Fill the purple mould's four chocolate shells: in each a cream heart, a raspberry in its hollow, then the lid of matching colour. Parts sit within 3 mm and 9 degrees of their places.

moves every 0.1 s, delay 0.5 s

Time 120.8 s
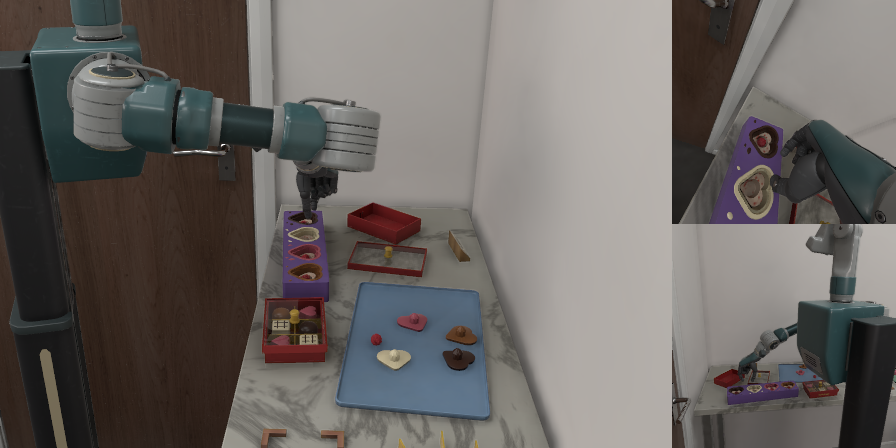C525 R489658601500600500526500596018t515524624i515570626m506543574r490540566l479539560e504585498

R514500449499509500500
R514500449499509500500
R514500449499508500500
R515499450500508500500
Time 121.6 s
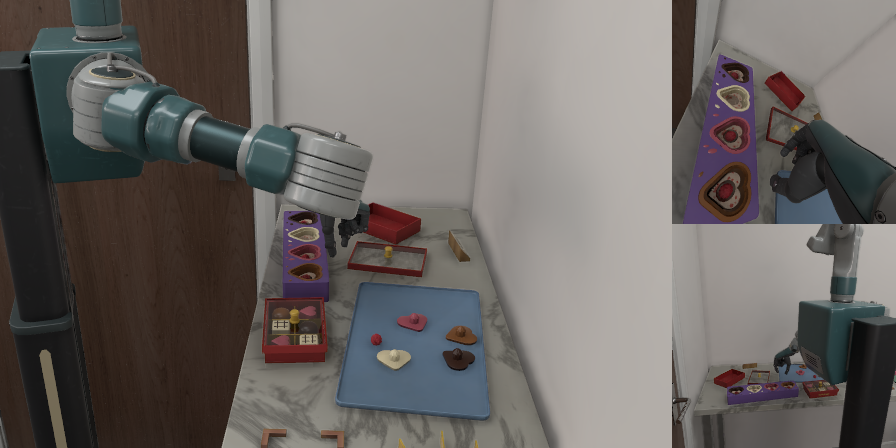C525 R503658557500600500552500586018t515524624i515570626m506543574r490540566l479539560e494583455

R514503451500509500500e468494471
R512509456500509500500e473498478
R510514464499509500500
R506517477499509500500
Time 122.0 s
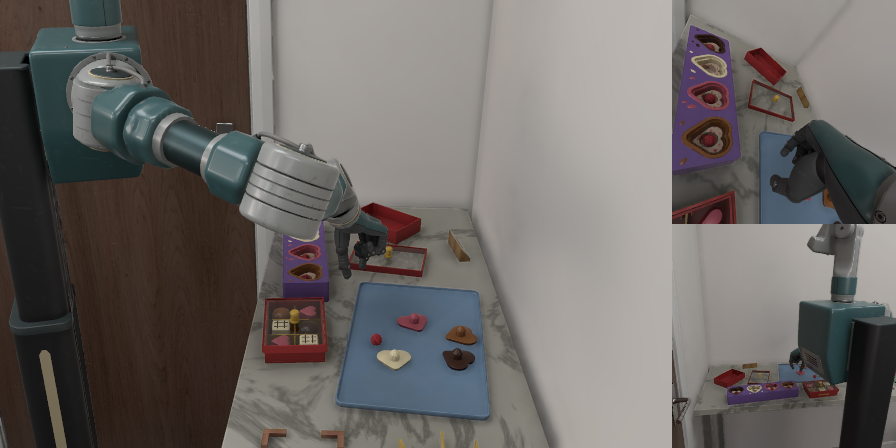C525 R511658535500600500562500578018t515524624i515570626m506543574r490540566l479539560e481579438

R503518488500509499500
R501514496500507499500
R499508499500505500500
R499503501500503500500
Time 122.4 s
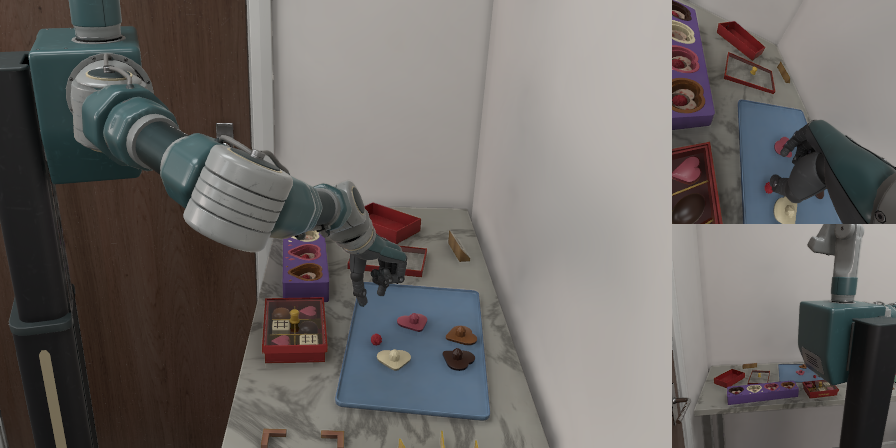C525 R518661515500600500572500569018t515524624i515570626m506543574r490540566l479539560e471578428

hold
R499499501
hold
hold
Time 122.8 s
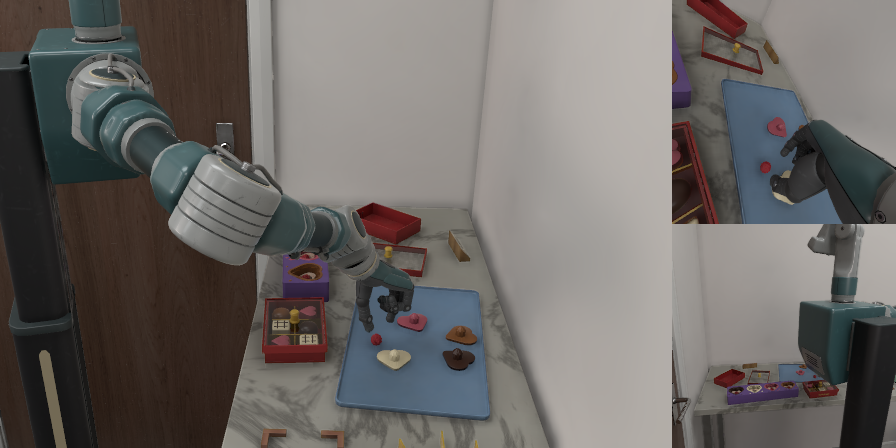C525 R519668510500600500580500560018t515524624i515570626m506543574r490540566l479539560e470581428

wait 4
R498499502
hold
hold
hold
R498503502
R497506504499500499500
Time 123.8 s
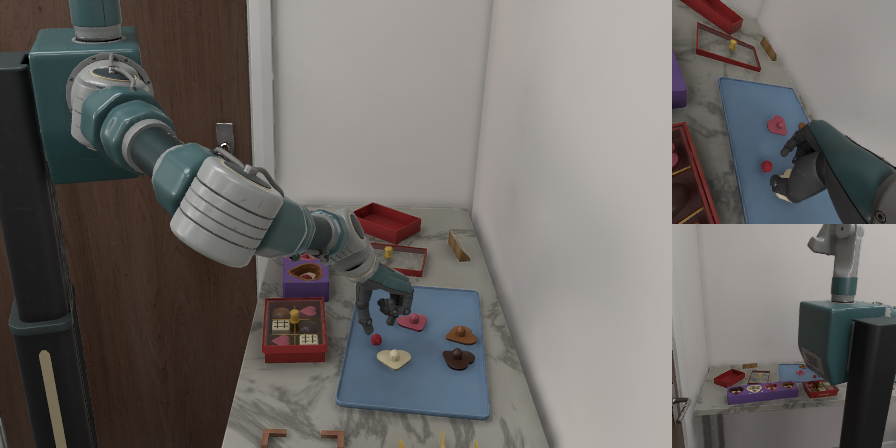C525 R519668510500600500581500559018t515524624i515570626m506543574r490540566l479539560e470581428

R496508505
R496508505
R498510503
R498512501t500503500i500497500
R498510500t500504499i500496499m500500499
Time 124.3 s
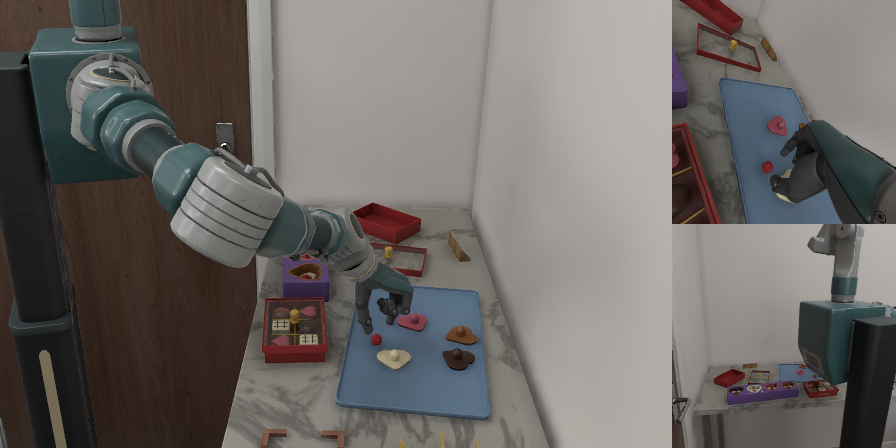C525 R519669511500600500581500559018t515524624i515570626m506543574r490540566l479539560e471582429

R499506501t501507499i501494499m500500497r500500497l500501498
R499503501t500501500i500498500m499500500r500499500l500501500
Rt500504499i500496499m500500499r500500499l500500499
Rt500498501i500501501m500500502r500500502l500500501
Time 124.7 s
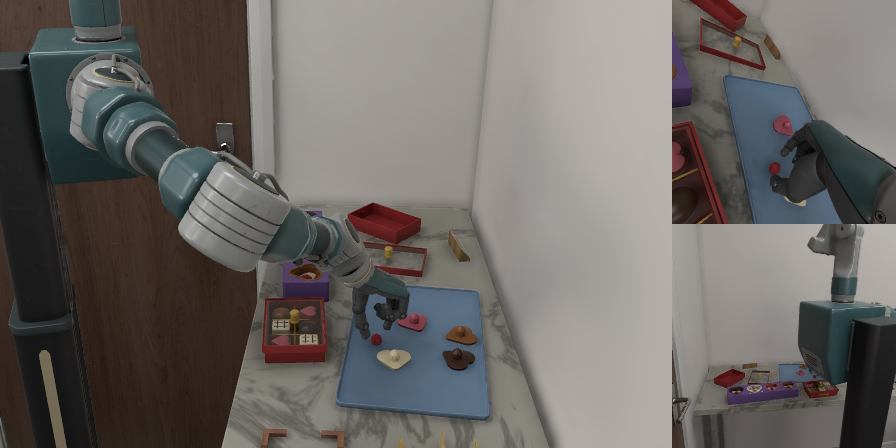C525 R518673512500600500581500559018t515524624i515570626m506543574r490540566l479539560e473584430

Rt500502500i500497500m500500501r500501500
Rt500499501i500501501r500500501
Rt500504500i500495500
Rt500504500
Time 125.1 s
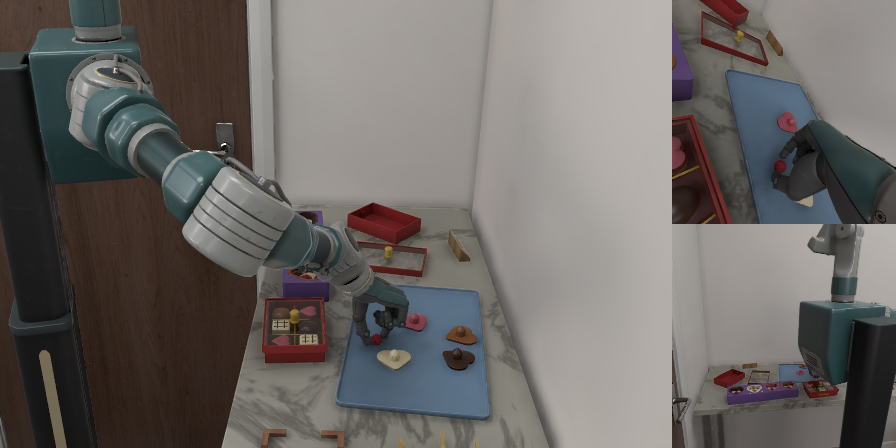C525 R518676512500600500581500559011t515529624i516566625m506543573r490540565l479539559e473585431

Rt500505500i500494500
Rt500501499i500498499
Rt500505498i501494498m500500498r500500498l501500499
Rm500500497r500500497l501500497
R499499501t501507499i501494499
R499495501m500500497r500500497
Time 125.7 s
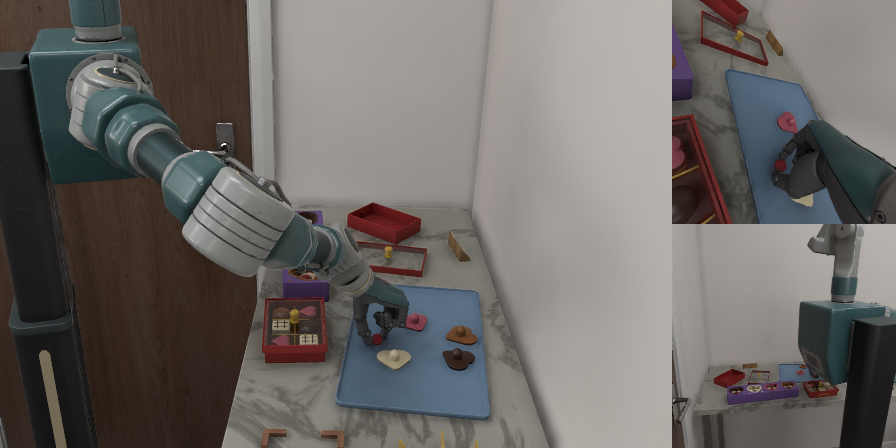C525 R518676512500600500581500559007t515531624i515563626m506543574r490540566l478539559e473585431

R499490501500498500500t501506499m500500497r500500497l500500498
R498482503500494500500m500500497l500500498
R496475506500491500500
R493469515500490501500m500501498r500501499l500501498
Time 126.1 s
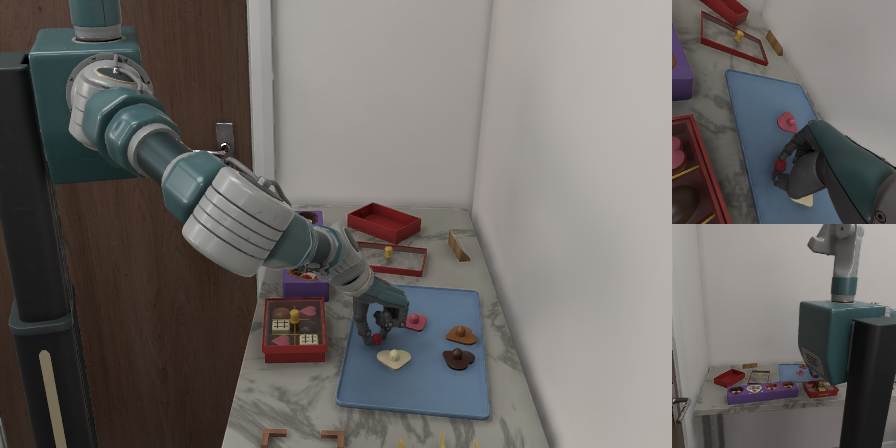C525 R518676512500600500581500559006t515531624i516561625m506543572r490540564l479539558e473585431

R489469526500489501500e508486505
R485477540500489500500e519491514
R482486550500489500500m500500499r499501499
R480494554500489500500
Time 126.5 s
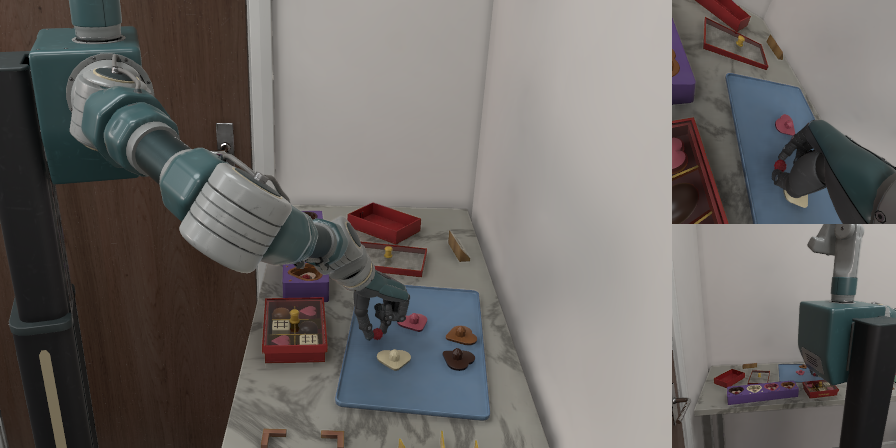C525 R518670513500600500577500563006t515532624i516561626m506543568r490540561l479540555e472582429

R479498554500489500500
R479500554500489500500
R479499554500489500500
R479499554500489500500e528504544
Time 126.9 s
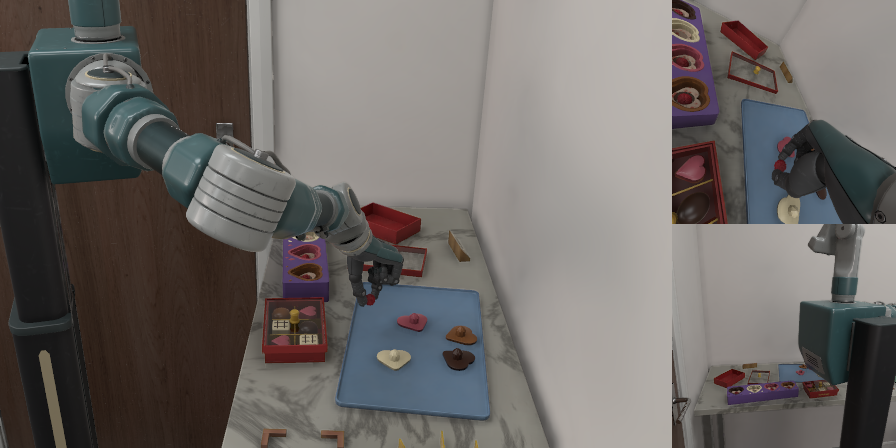C525 R513659525500600500566500575006t515532624i516561626m506545567r490541560l479540553e479578435

R479500554501489500500
R480500554501490500500
R479500554500490500500
R479500554500489500500
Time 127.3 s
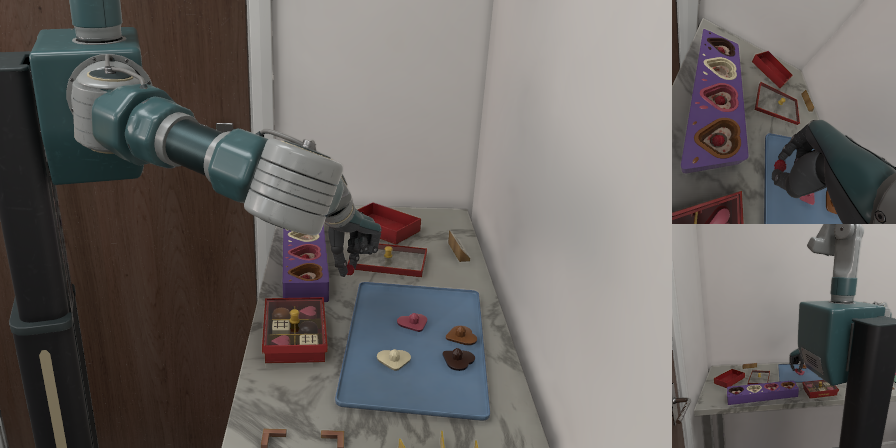C525 R504658548500600499553501585006t515532624i516561626m506544566r490541559l478541553e492582452

R479500553500489500500
R481502548501489500500
R483504540501489500500
R488507529500489500500
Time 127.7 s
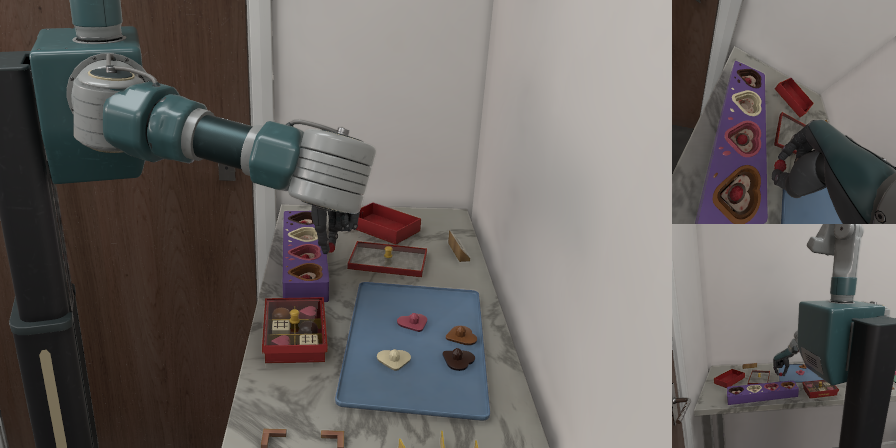C525 R495658571500600500539500592006t515532624i516561626m506544566r490541559l478541553e502584474

R492509520500490500500e501496523
R495508512501492500500
R497506505501494500500
R499503501
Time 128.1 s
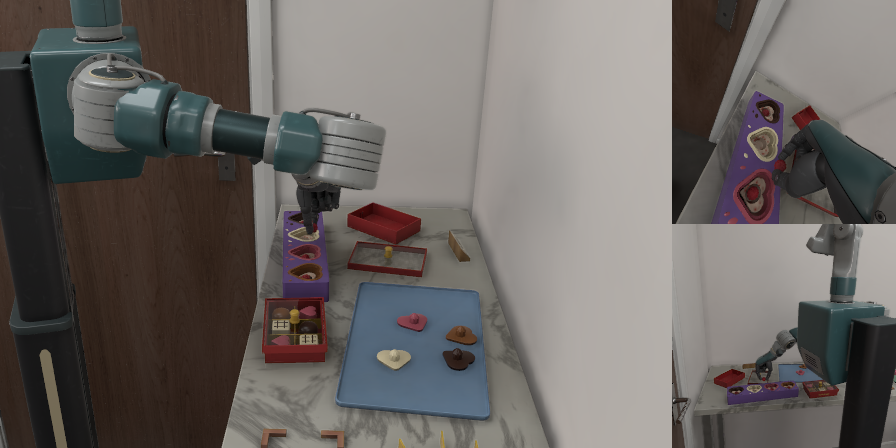C525 R486659592500600499523501597006t515532624i516561626m506544566r490541559l478541553e504586494

R499501500
hold
hold
hold
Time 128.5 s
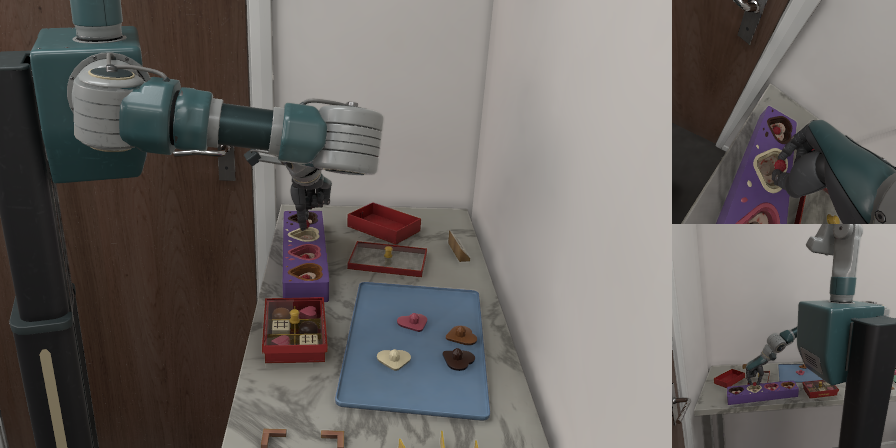C525 R483663599500600500509500600006t515532624i516561626m506544566r490541559l478541553e504585501

R498502501
R497505501
R498506501
R499506500499500499500
R499505500
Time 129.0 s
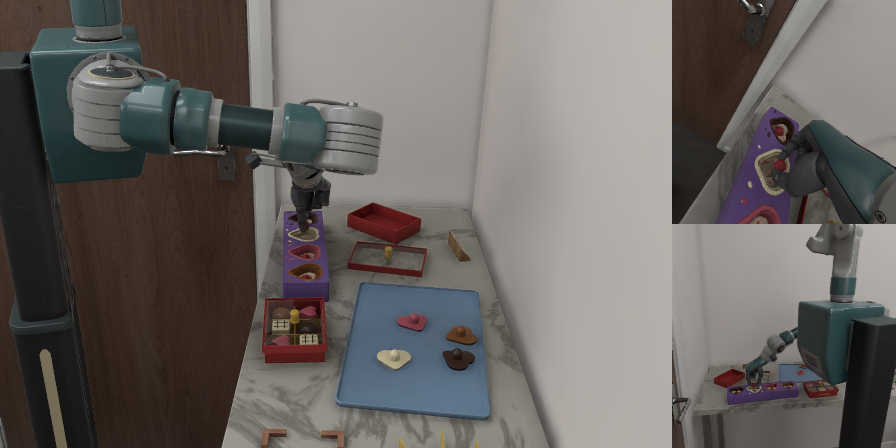C525 R483663599500600500508500600006t515532624i516561626m506544566r490541559l478541553e504585501

R498503501t500504499i500495499
R499502501t500501500i500498500
Rt500499500i500501500
Rt500499500i500501500
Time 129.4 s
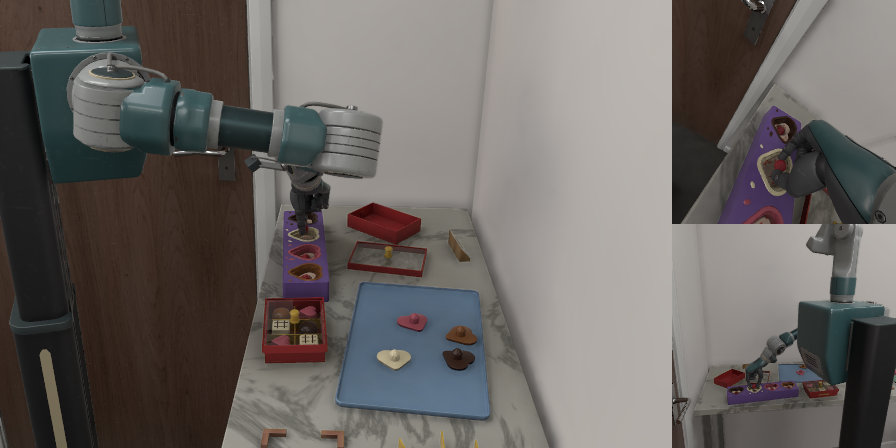C525 R483666599500600500508500600006t515532624i516561626m506544566r490541559l478541553e504586501

Rt500498500i500502500
Rt500498500i500503500
Rt500495500i500506500m500500501r500500501l500500501
Rt500497500i499504499m500500502r500500502l500500502
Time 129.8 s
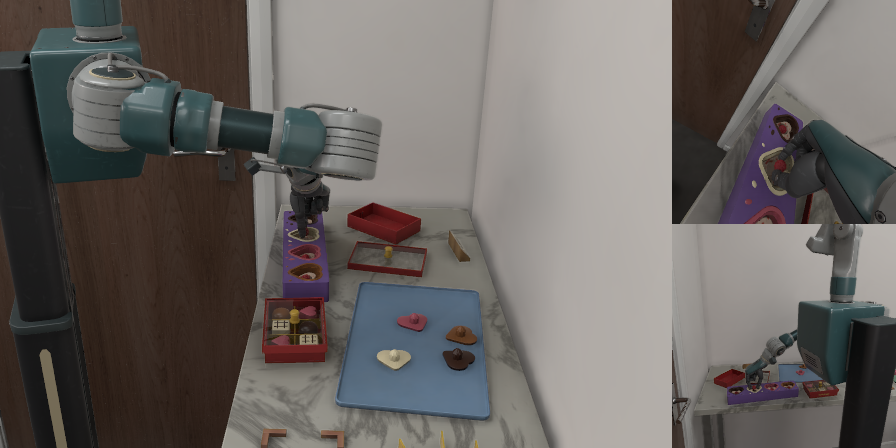C525 R483667599500600499508501600007t515531625i516562626m506544566r490541559l478541553e504587502

Rm500501504r500500504
hold
Rm500500502r500500503l500500502
Rm500500502r500500502
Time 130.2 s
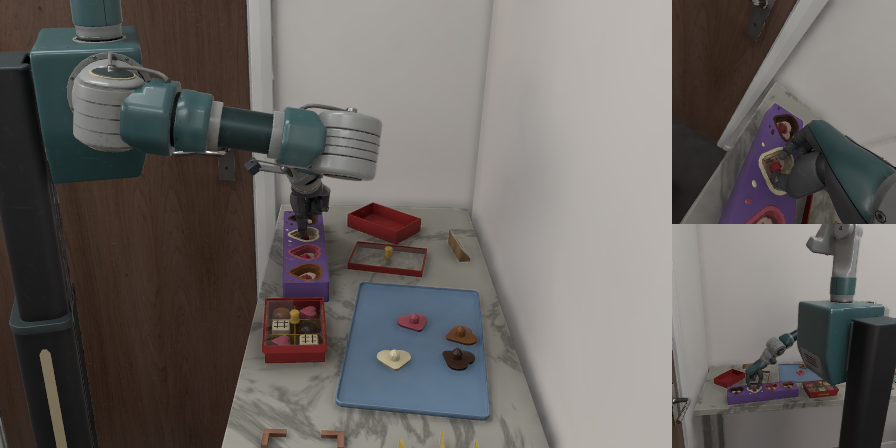C525 R483667599500600499508501600012t515528625i516565626m506544566r490541559l478541553e504587502

Rm500500502r500500502
Rm500500502l501500502
Rm500500502
Rr500499501
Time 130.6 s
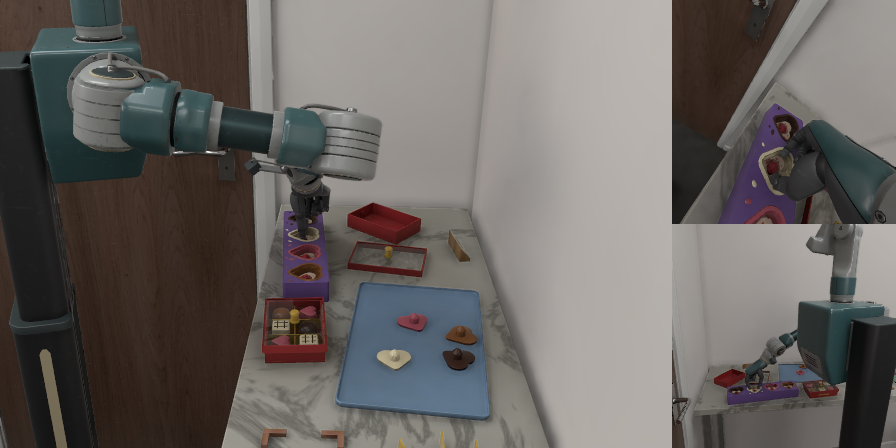C525 R483667599500600499508501600015t515526625i515568625m506545570r490541564l478540557e504587502

R498496501l500499501
R499491500500502500500t500498500i500501500m500499501
R503485495500506500500
R509482488500510500500m500499501l501499501
R517484478500513500500
R525490469500513500500
R529495464500513500500
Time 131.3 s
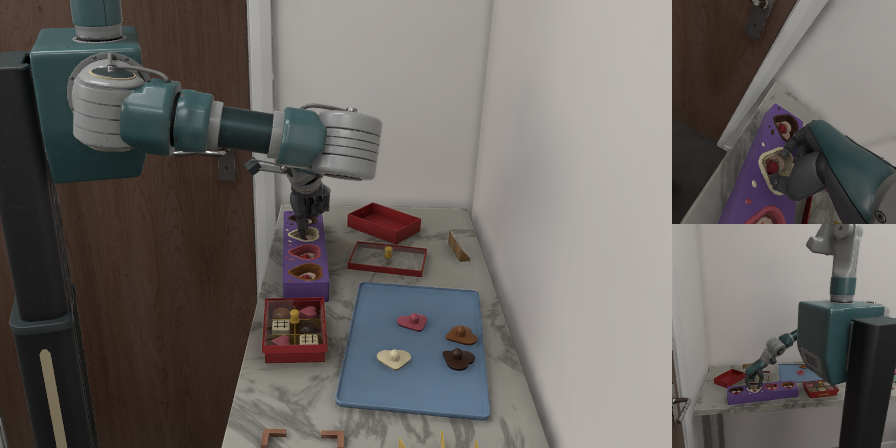C525 R483666599500600499508501600015t515526625i515568625m507544573r490540566l478540559e504586501

R531497463500513500500
R531499462500513499500
R531499462500513499500
R531500462499513500500
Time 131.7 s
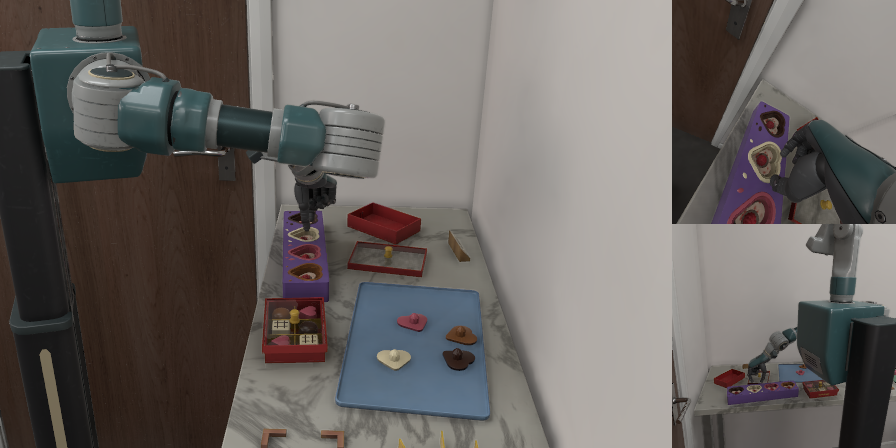C525 R489659592500600499524501597017t515524625i515569625m507543574r490540566l479539560e504584491

R531500462499513500500
R531500462500513500500
R531499462500513500500
R531499462500513500500
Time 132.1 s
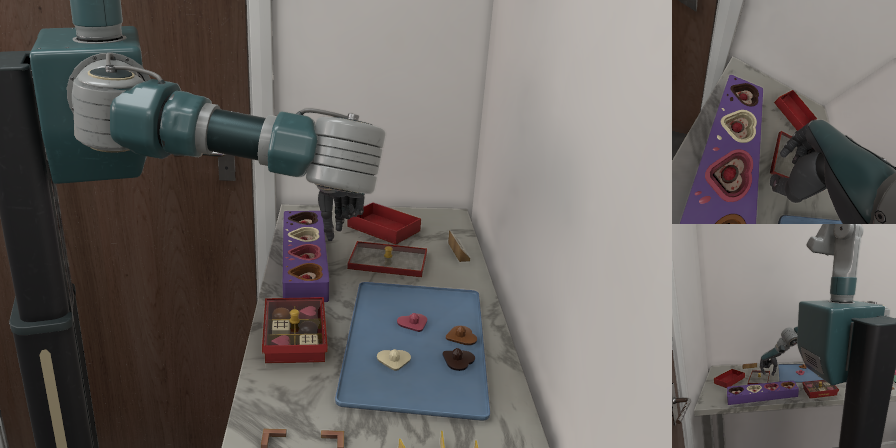C525 R503658576500600500542500591017t515524625i515569625m507543574r490540566l479539560e502583474

R531499462500513499500e489493479
R531499462499513499500e489494480
R530499462499513500500e489497482
R530500462500513500500e490498485
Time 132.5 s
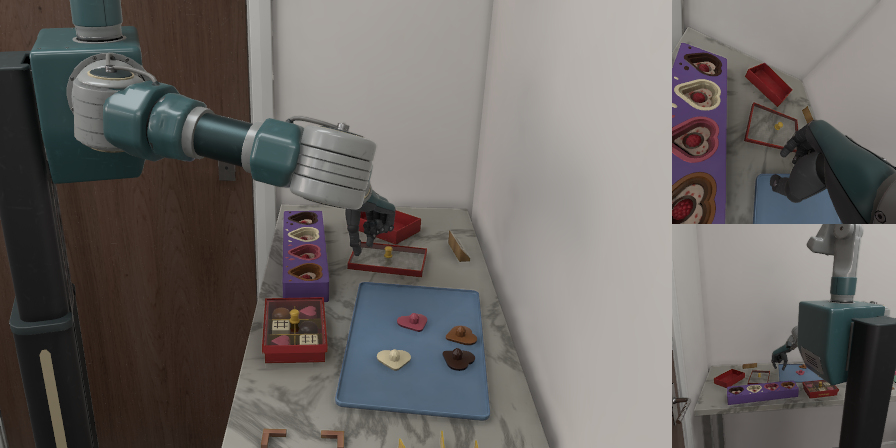C525 R518658560500600500559500581017t515524625i515569625m507543574r490540566l479539560e497581461

R531499462500513499500
R531500462500512499500
R530503463500513500500
R527509467500513500500
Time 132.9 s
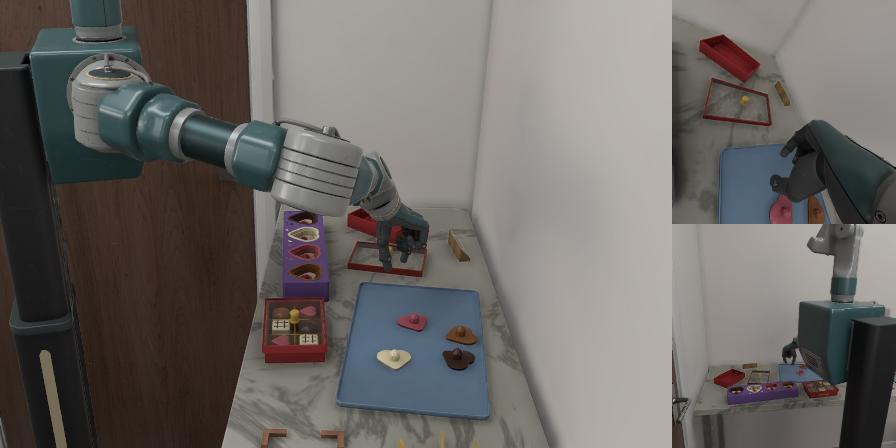C525 R532658544500600500574500568017t515524625i515569625m507543574r490540566l479539560e492579452

R522514472499513500500
R515517481499513499500
R507517490500512499500
R502513497500510499500
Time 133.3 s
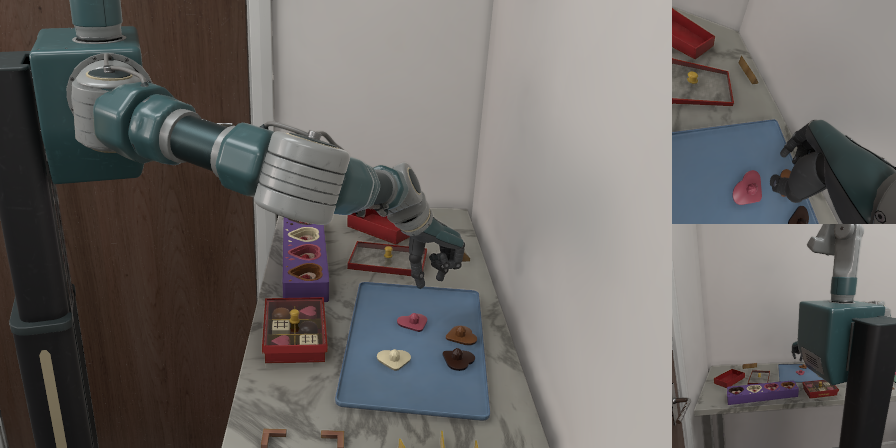C525 R547658527500600500585500553017t515524625i515569625m507543574r490540566l479539560e489579446

R500507500500506499500
R499503501500503500500
hold
hold
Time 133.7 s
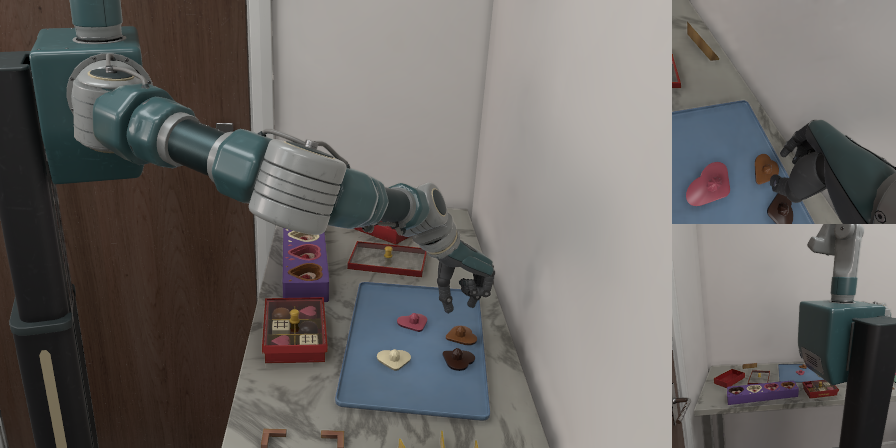C525 R556665517500600500594500535017t515524625i515569625m507543574r490540566l479539560e489582447

hold
hold
R498502502
R497504504
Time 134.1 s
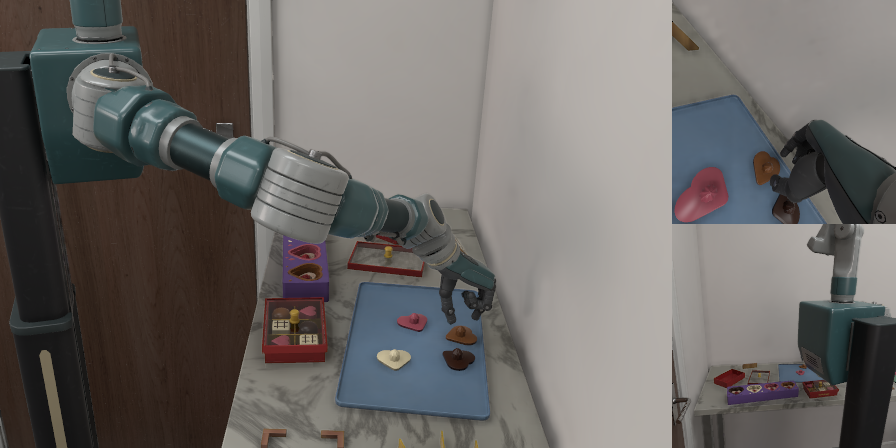C525 R557668516500600500596500527017t515524625i515569625m507543574r490540566l479539560e489584448

R497506504
R498506504
R498509502
R498511501t500503500i500497500
R499509501t501505499i501496499l500500499
R499506501499500499500t500503500i500498500l500501500
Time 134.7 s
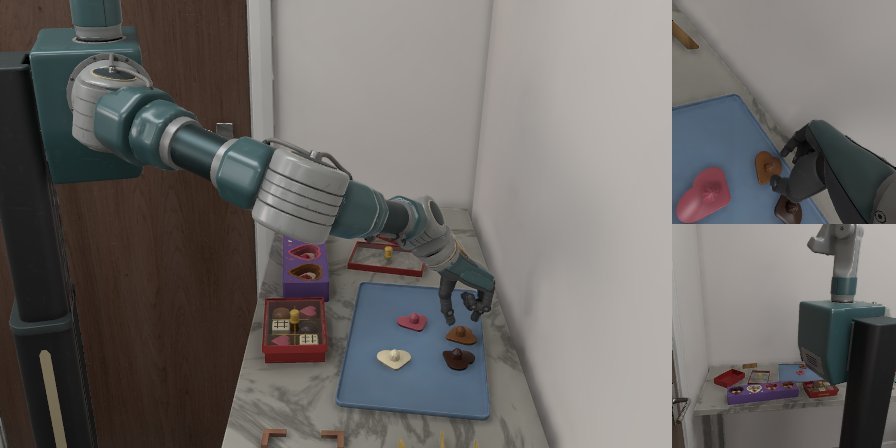C525 R556669517500600500596500527017t515524625i515569625m507543574r490540566l479539560e489585448

Rt500504499i500497499
Rt500506499i500495499m500500497r500500497l500501498
Rt500501500i500499500m499500500r501500500l500499500
Rt500503499i500497499m500500499r500500499l500500499
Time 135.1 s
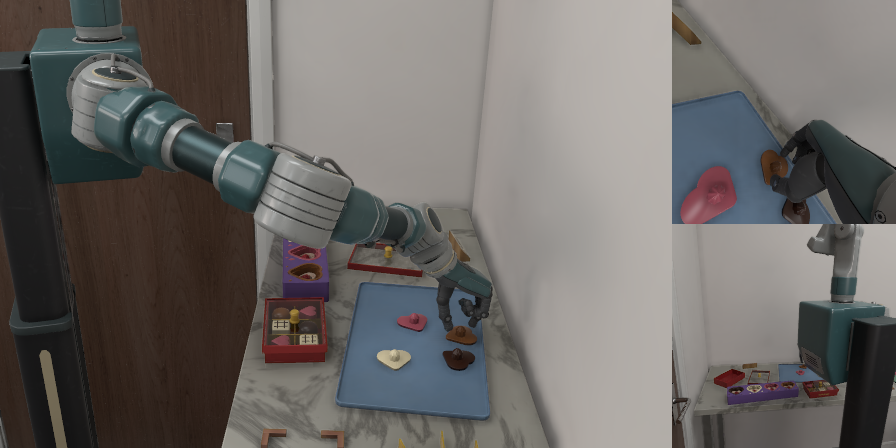C525 R556673518500600500596500527015t515525625i515568625m507543574r490540566l479539560e490587450

Rt500501501i500499501m500500502r500500502l501499501
Rt500502501
Rt500502501i500499501
Rt500504500i500496500
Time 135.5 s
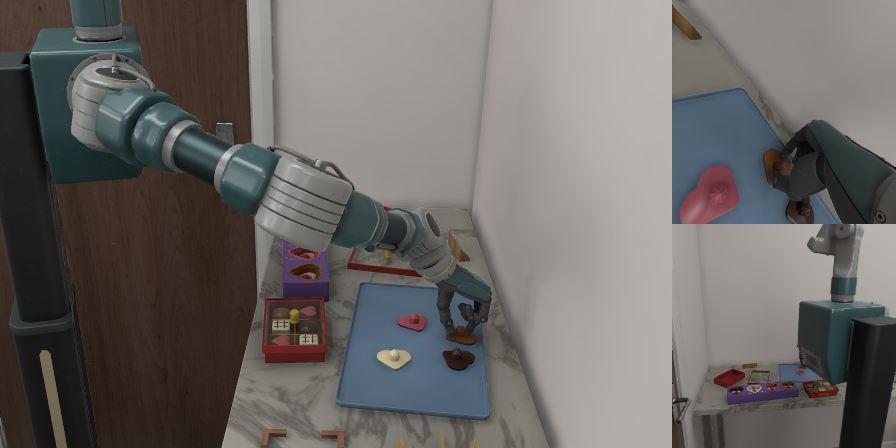C525 R556675518500600499596500527007t515531624i515563624m507543572r490540565l478540559e490588450

Ri500495500
Rt500504499i500496499r500500499
Rt500506498i501495498m500500497r500500497l500500498
R499498501t500509498i501493498l500500497
R499493501m500500497r500500497
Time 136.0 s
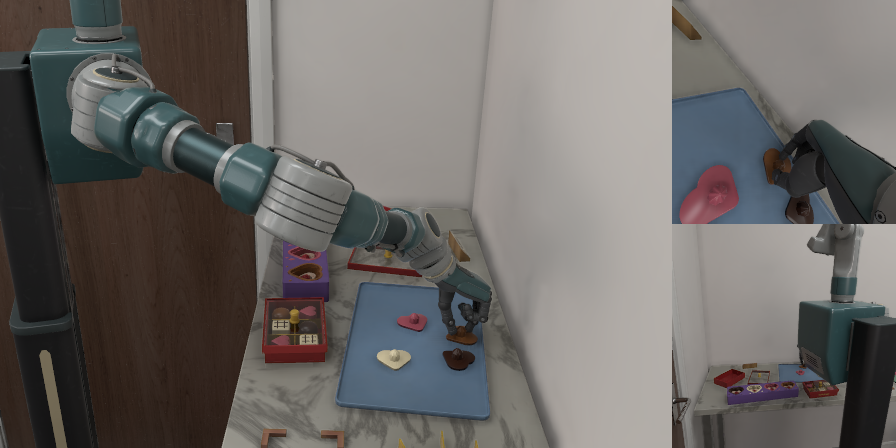C525 R556675518500600499596500527005t515533625i515562626m507543574r490540566l479539559e490588450

R497485502500501500500t501508498m500500497r500500497l501500497
R496478502500502500500i501492498m500500497r500500497l501501498
R489473506500503500500m500500497l500501498e498486494
R480469512500503500500m500500497r500501498
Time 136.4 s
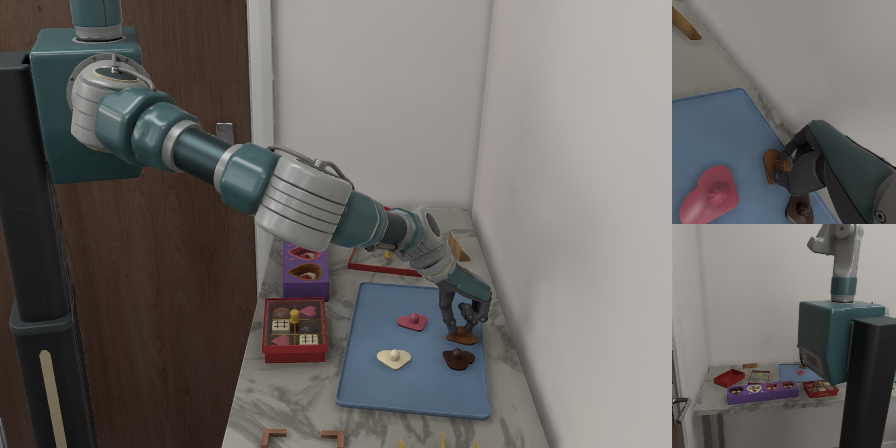C525 R556674518500600499596500527004t515534624i515561625m507543572r490540564l479539558e490588450

R469473519500503500500m500500497l500501498
R460483524500503500500
R454492527t501508498m500501498r500501499
R453497528500502500500
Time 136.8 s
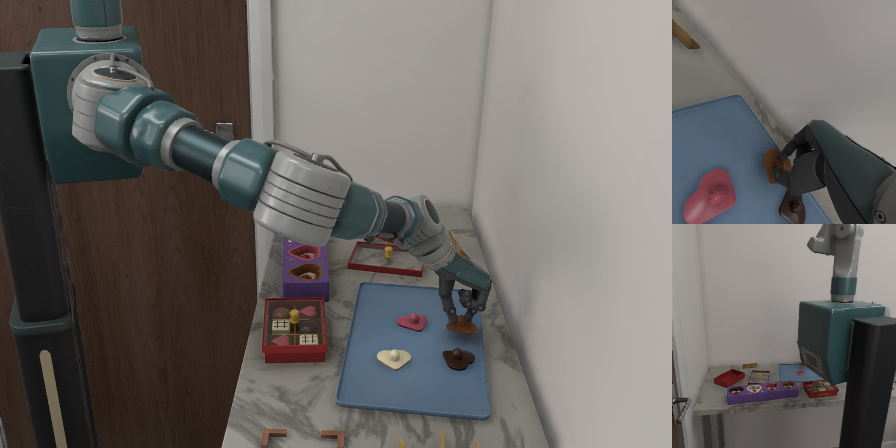C525 R554666519500600500597500525003t515534625i515561626m507544569r490540561l479540555e489584448

R453499529500503500500
R452501529
R452501529499502500500r499501499
R452500528499503500500
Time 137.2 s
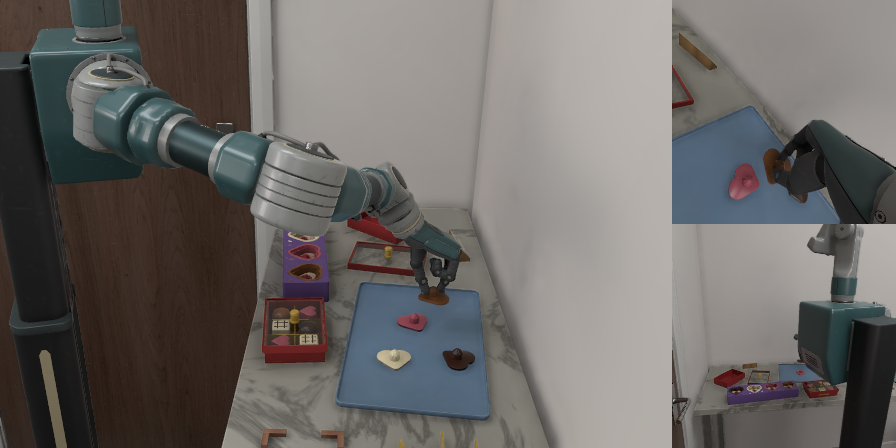C525 R538658528501600500598499521004t515534625i515561626m507544566r490541559l479541553e489582447

R452500529500503500500
R452501529500502501500e514513535
R455501527500502501500
R459502524500503500500
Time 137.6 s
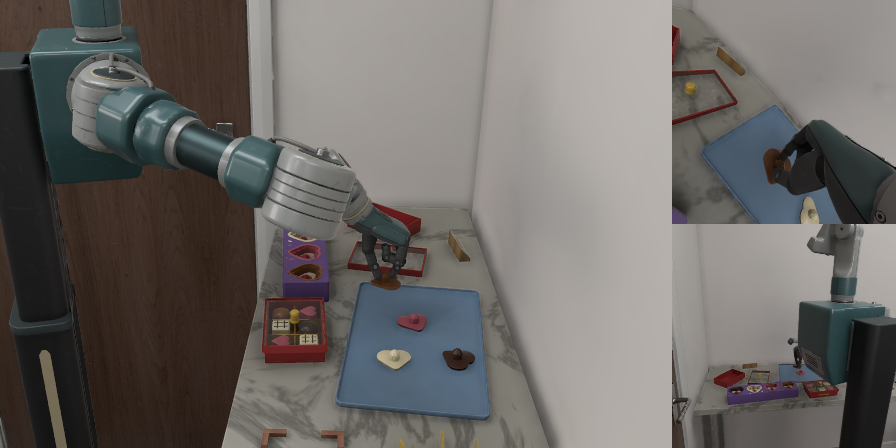C525 R518658539501600500598499517004t515534625i515561626m507545565r490541559l479541553e493586454

R466504520500503500500e507515535
R474506515500502500500e507504531
R483506510500502500500e506497524
R491505506500503500500e504497515
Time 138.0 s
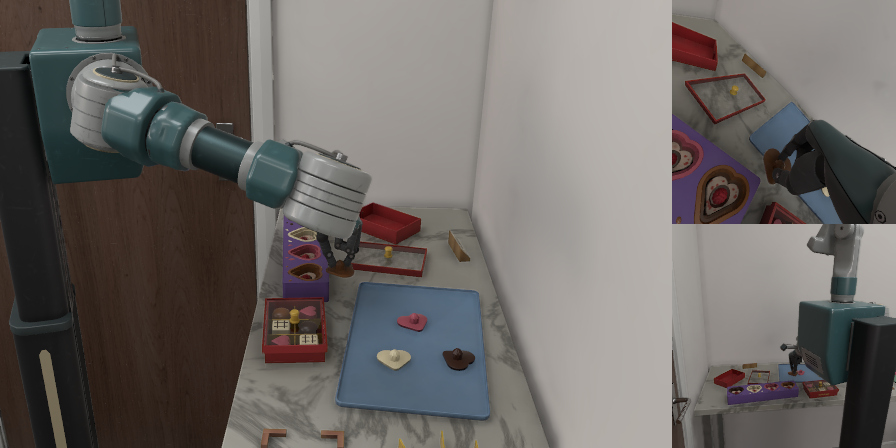C525 R498658550500600500599500513004t515534625i515561626m507545565r490542558l479541553e498593469

R496503502e502497507
hold
R499500501
R499500501
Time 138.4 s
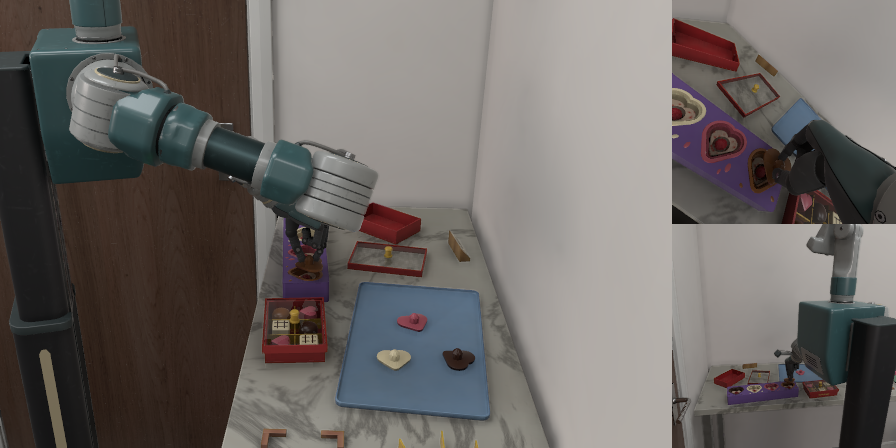C525 R486660556501600500600499510004t515534625i515561626m507545565r490542558l479541553e501596483

hold
hold
R500503502
R501506504500501500500e502496505
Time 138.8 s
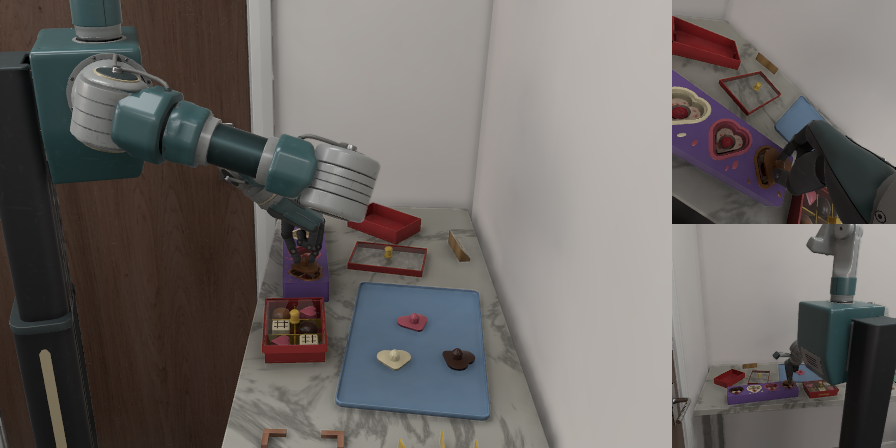C525 R485661556500600500600500508004t515534625i515561626m507545565r490542558l479541553e502595485

R500508504e503494507
R499507502e502494506
R498506500
R499504500t501506498i501494498
R499502501t500502500i500498500
R499501501t500499500i500501500
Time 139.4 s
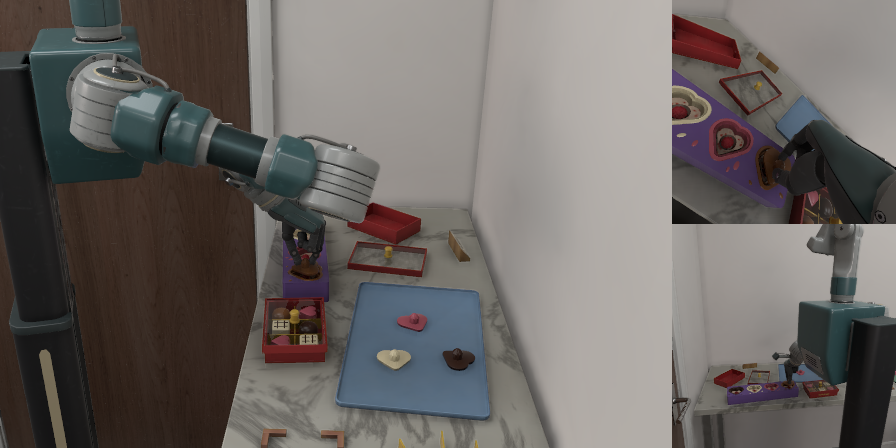C525 R486663557500600500600500507004t515534625i515561626m507545565r490542558l479541553e502594487

Rt500499500i500501500
Rt500498500i500502500
Rt500498500i499503500
Rt500494500i499506500m500500501r500500501l500500501
